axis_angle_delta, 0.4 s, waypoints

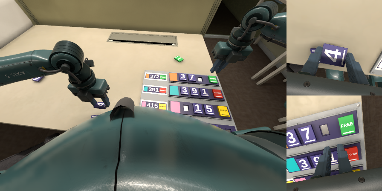R 400 -394 111, 0 0 -100, -26 -97 0, 14. L 317 134 80, -7 -3 -100, -26 -96 5, 48. Base. Head -8 58. Camera 98 -10 449, 53 -8 -85, -14 -99 0

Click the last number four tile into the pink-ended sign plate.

right position: 0.0 0.0 0.0; rotation: -0.24 0.97 -0.05 0.1
left position: -1.2 -10.0 0.1; rotation: -0.34 -0.05 -0.94 25.5; gripper: 3.8
base: 0.0 0.0 0.0
